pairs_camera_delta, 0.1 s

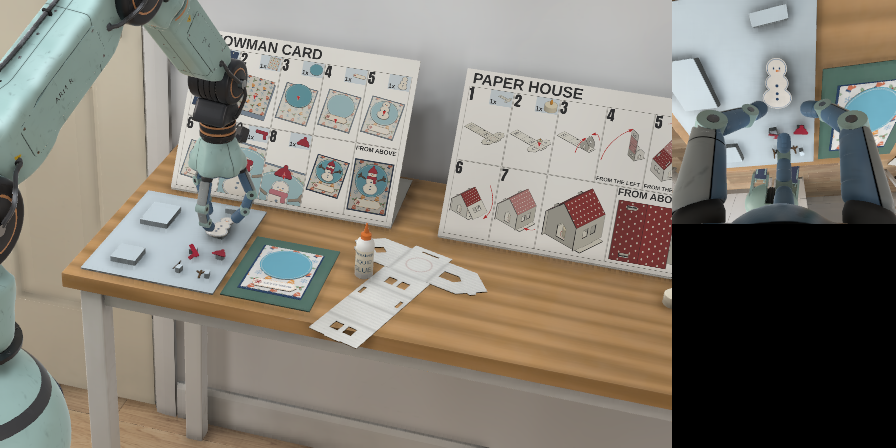R -201 -15 1902, -5 86 50, 61 43 -66, 44, tips 0 -30 146, 26 15 146, -26 15 146. Base. Camera 1014, 5 -86 -50

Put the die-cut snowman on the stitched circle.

position x=-6 y=+0 z=+9 rotation rx=+0.0 ry=+0.3 rz=+0.2 grip=+1 thumb thumb_x=+0 thumb_y=+0 thumb_z=+0 index index_x=+0 index_y=+0 index_z=+0 middle middle_x=+0 middle_y=+0 middle_z=+0 | base forward=+0 left=+0 turn_left=+0.0
